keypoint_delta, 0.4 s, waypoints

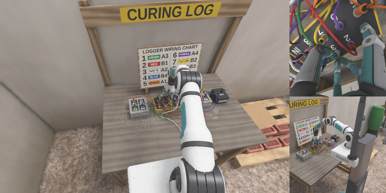R 206 888 760, 0 100 1, -18 -1 98, 7, tips 0 -12 133, 89 -29 145, 7 8 134, -8 9 134, -100 -33 140. Base. Camera 976, 0 76 65, 100 0 0

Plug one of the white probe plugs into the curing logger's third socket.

R500483500502500486497500512t500493499i520494487m504508499r497506499l488496490 B500500500
